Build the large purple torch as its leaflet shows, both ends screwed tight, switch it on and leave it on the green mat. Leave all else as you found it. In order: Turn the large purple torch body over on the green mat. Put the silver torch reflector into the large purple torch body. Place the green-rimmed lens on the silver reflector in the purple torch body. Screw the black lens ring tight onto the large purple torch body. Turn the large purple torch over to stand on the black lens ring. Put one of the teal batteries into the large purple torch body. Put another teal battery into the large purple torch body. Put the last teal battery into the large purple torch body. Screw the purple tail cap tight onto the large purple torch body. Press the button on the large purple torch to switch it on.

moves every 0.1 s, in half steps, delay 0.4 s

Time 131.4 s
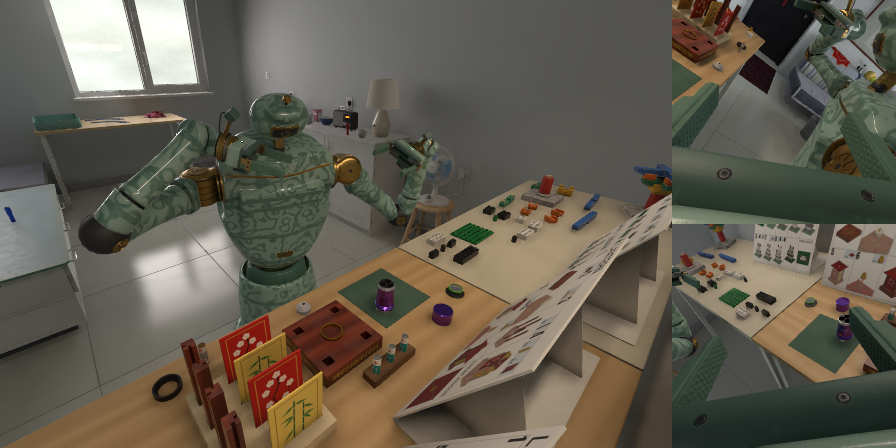C527 R478560435596528497497499400110e380588403 L547573499428507431435459564110e570641543

hold
R500496502 L500496502
R498486504e498488504 L498488504e497488514
R498474504e493478511 L498476504e494474524
R498464506498500500500e491470515 L498466506498500498500e492464525
R498458504e493464517 L498458504e494456524
R498450504e493458517 L498450502e498448524
R498446504e495454518 L500446502e500446522
R500448502e493454517 L500450504e498448520
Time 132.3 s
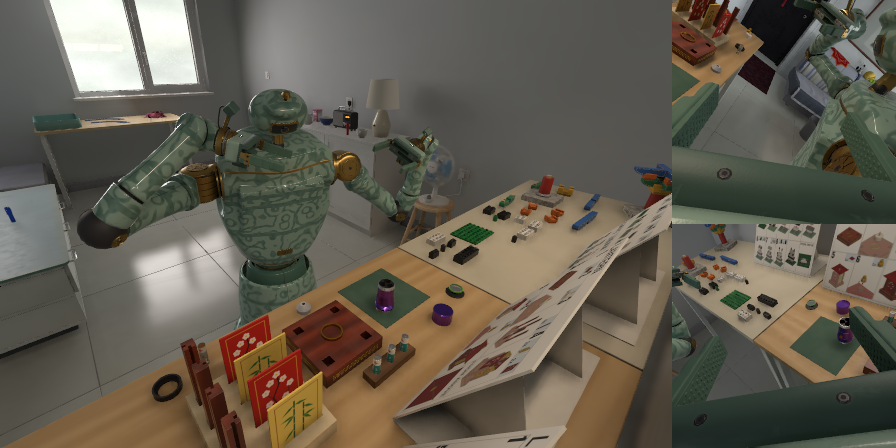C527 R478555436596528497497499400110e379585404 L547570499427507432436459564110e569638546

R500452500500500498500e493458517 L500454502e496452520
R500460500e491464517 L500458500e495456518
R498460502e493462517 L500460500e495456518
R498456502e495460516 L500458502e495454518
R500456502e495458516 L500456502e497454516
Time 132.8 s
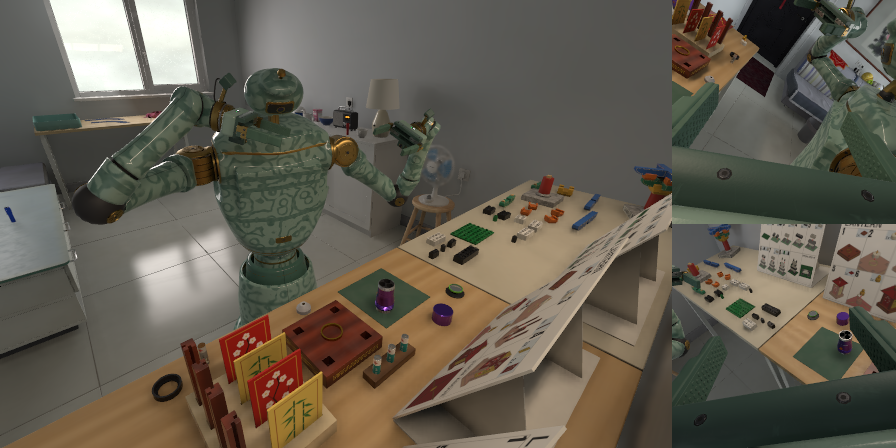C527 R478542436596528497497498400110e377573409 L547556500427507432435459565110e569623552

R500460500e495460516 L498460500e495456516
R500460500e495462516 L500460500e495456516
R500456500e495458514 L500454500e497452516
R498456500e495458514 L500456502e497452516
R498460500e495460514 L500460502e497456516
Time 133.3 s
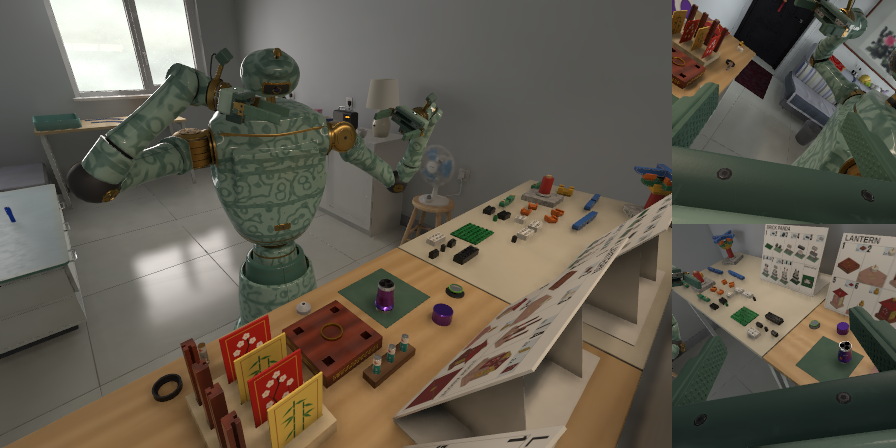C527 R478530437596528497497498400110e375562413 L547544500427507431435459565110e568610556

R500462500e497462512 L500462500e497456516
R500460498e497462512 L500462498e497456514
R500462500e497462512 L500462500e497456514
R500462500e497462512 L500462500e497456516
R500462498e497460512 L500462500e497454516
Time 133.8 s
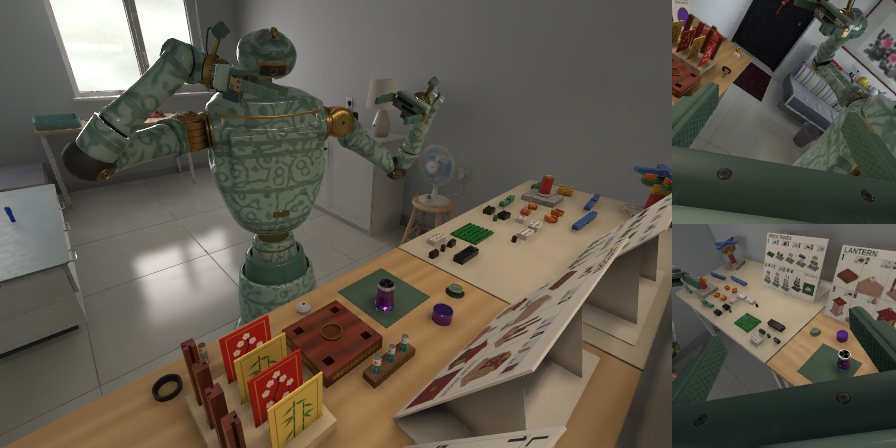C527 R478519436596528497497498400110e374551417 L547533499428507431435459564110e567597561

R500468498502500502500e495466512 L500468500e495458518
R500476498e493472511 L500476498e493464517
R500488500e495486508 L500488498e495478514
R500496498
hold
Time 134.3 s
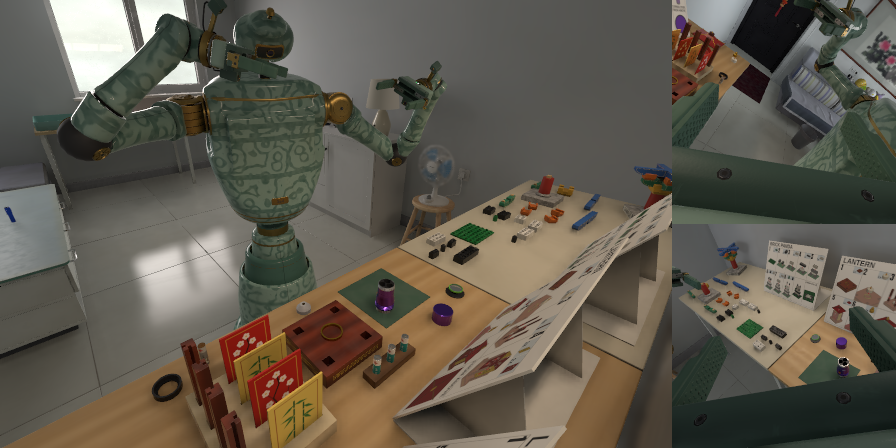C527 R478509436596528497497499400110e373541421 L547523499428507431435459564110e566585565

hold
hold
hold
L500498500
B503501502
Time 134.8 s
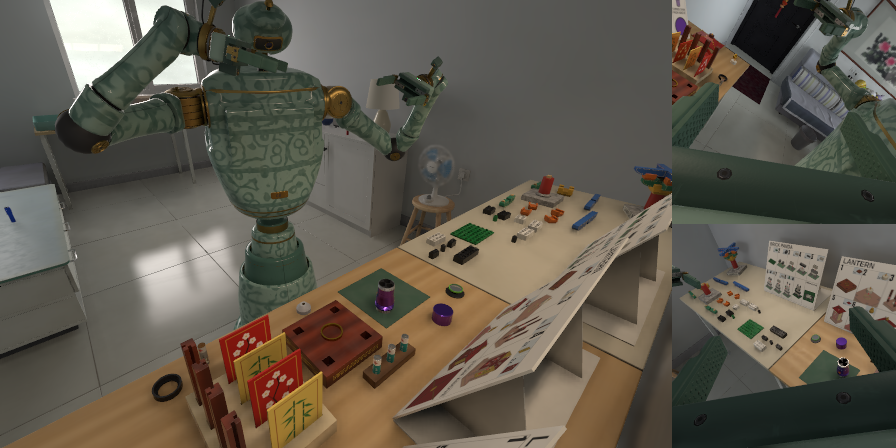C527 R478507435596529497497499400110e372537422 L547521498428507431435459564110e565580568

B507502505
B510504508
B513505511
B517506513
B520507516
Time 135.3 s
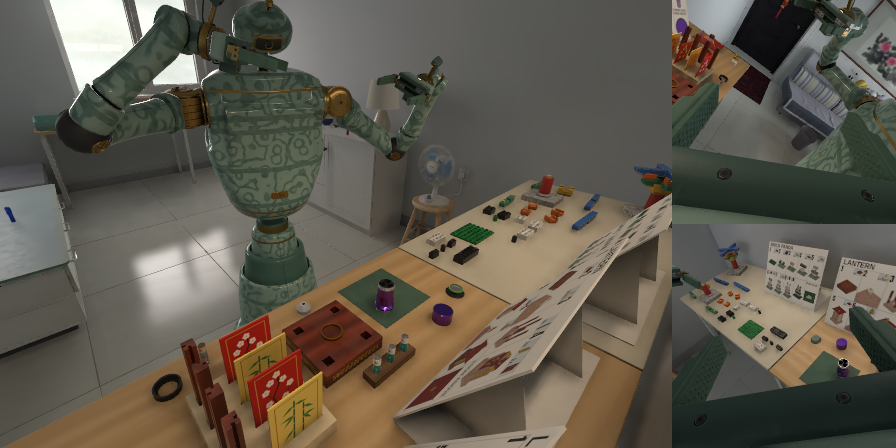C527 R479506435596529497497499400110e373537422 L548520499428507431435459564110e565580567

B522508518
B525510519
B527510521
B528510522
B528511523
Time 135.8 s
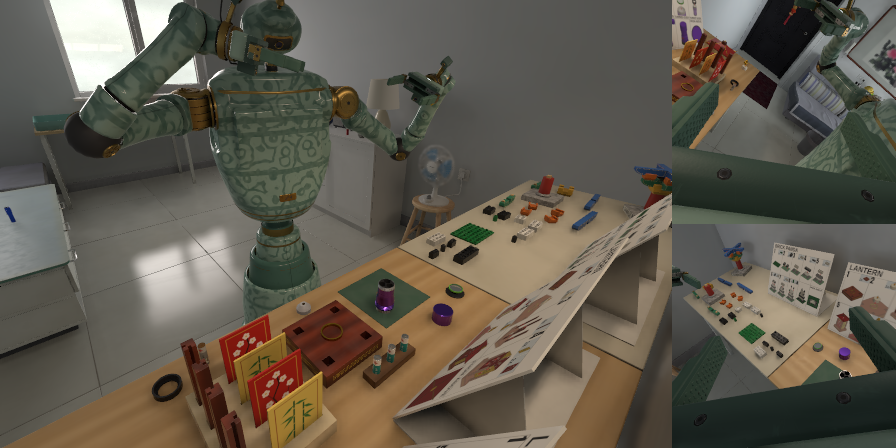C527 R491506430596529502502499400110e384537413 L557520497432507427432459560110e570579567

B529511523
B529511523
B529511523
B528511522
B526510521
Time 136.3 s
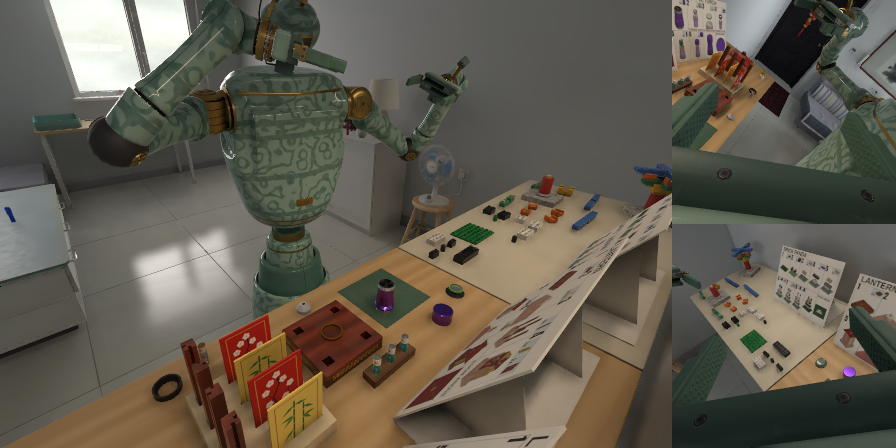C527 R512506423595529510511499401110e406537397 L572520495438507422427459555110e579579566

B524509519
B523508518
B521508516
B518507514
B514505511
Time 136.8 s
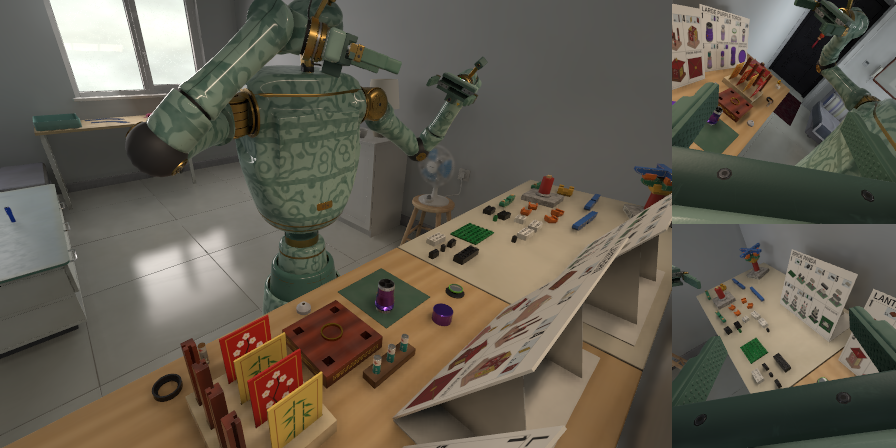C527 R533506418594529518519499402110e431537383 L587520495445507417422459548110e588579566

B511504509
B507502506
hold
hold
hold
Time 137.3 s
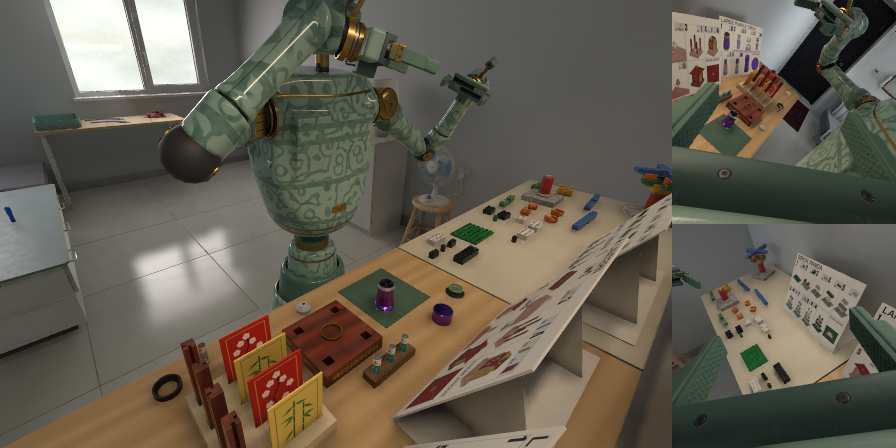C527 R547506416593529523524499403110e448537375 L597520496449507414420459544110e594579567

hold
hold
R510530495499504508496 L498516476498500504500
R519564488501506516491 L494536449494502505495
R523584484502508522500 L497548436493502507500
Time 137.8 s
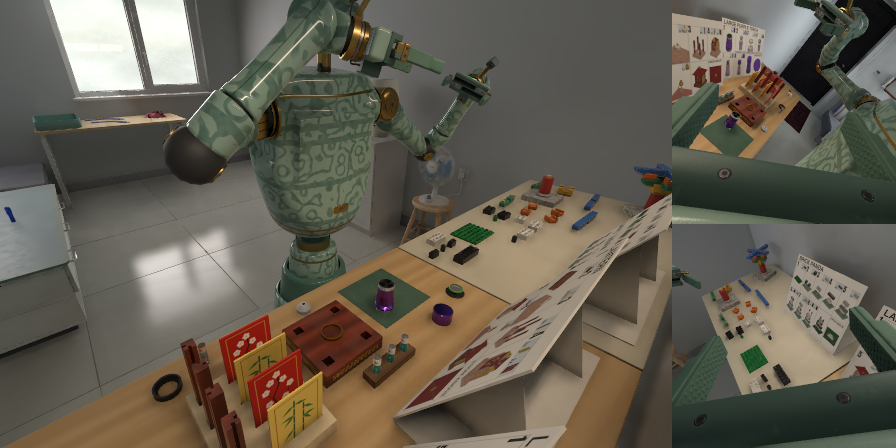C527 R549506416593529524525499403110e451537373 L597520496450507414420459543110e595579567

R522596482500510526495 L500554428493502509491
R516600481500510526500 L502560426491502511500
R510600481500510526495 L506560428491502511493
R504602482500510526500 L508560428493502509500
R499602484498510526495 L508562428493502509492
